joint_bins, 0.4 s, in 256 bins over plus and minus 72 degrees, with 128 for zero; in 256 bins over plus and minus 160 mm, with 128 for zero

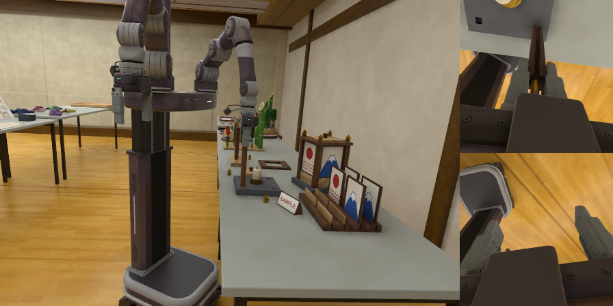R joints 60 15 28 102 0 35 -60, 239 -500 349, 0 0 -100, 0 -100 0, 94. L joints -32 54 -3 112 1 18 59, 392 -21 226, 0 -1 -100, 46 -89 1, 21. Torso joints 885. Base. Camera 852 -1106 443, -43 88 -22, 89 45 5

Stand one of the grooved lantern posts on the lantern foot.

128 128 128 128 128 128 128 255 128 129 129 127 128 127 128 0 128 128 128 128
